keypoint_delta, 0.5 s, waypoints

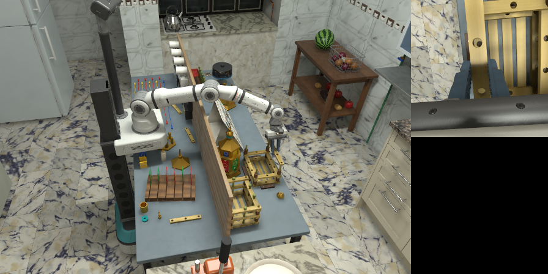R 398 1201 1332, 5 95 -30, -98 0 -19, 21. Base. Camera 1369, 0 64 77, 100 0 0

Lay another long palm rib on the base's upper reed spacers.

R501512501489500498509500502 B500500500
